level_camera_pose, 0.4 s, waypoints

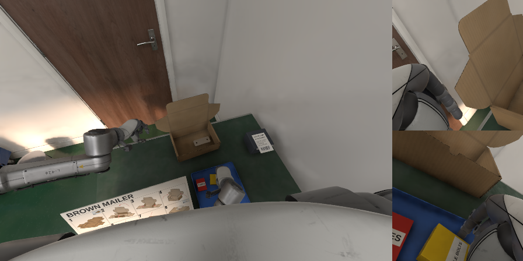R 116 811 217, 0 100 0, -1 0 100, 43, tips 12 10 134, 16 91 136, 7 47 80, -11 44 71. L -237 624 368, 22 97 13, -22 17 -96, 14, tips 15 -29 135, 17 -72 136, 7 -47 80, -11 -44 71. Base. Head -9 57. Camera 831, 0 84 54, 100 0 0
R529703304500600500499500600043t500500500i500500500m500500500r500500500 L441656342522597513478517404014t500500500i500500500m500500500r500500500 B500500500 E500500

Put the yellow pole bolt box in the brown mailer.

R529703304500600500499500600035t500504500i500492500 Li501500500m500500501r500500499 E499500
